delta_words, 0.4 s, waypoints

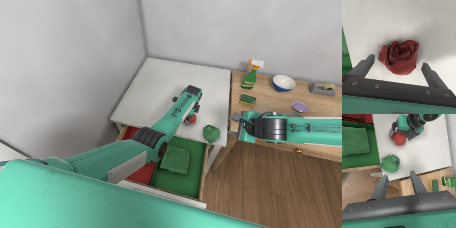R 261 576 384, -24 78 58, 21 -54 82, 50. L 113 775 583, 3 100 8, 36 -8 93, 110. Base. Head 14 52. Camera 1575, 0 79 61, 100 0 0

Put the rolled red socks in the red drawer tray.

R right 0 L down 15 away 1 tipaway 0 open 1 B500500500
